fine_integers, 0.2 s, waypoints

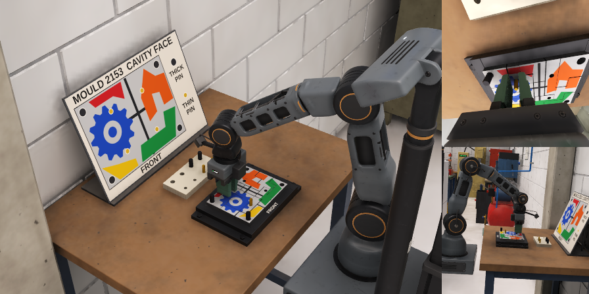R 414 99 60, 1 0 -100, 0 -100 0, 15. Base. Camera -335 1098 1165, 48 -63 -62, -80 -60 -2
41382,9927,6020,31411,69,191,1540,0,0,0

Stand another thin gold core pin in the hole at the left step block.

41570,9819,8198,31414,67,194,1540,16,2,3
